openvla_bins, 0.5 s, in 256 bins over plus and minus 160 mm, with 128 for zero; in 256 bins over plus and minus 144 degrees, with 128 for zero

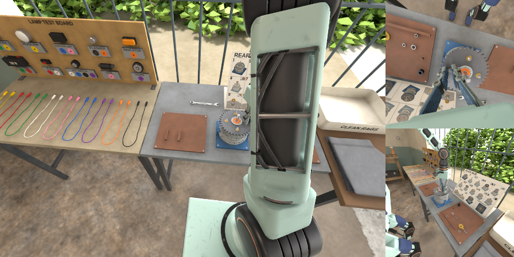R 245 -41 729, 0 57 82, -92 33 -23, 12. Base. Camera 710, 0 -57 -82

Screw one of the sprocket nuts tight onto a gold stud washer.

128 128 128 128 128 128 51 128 128 128
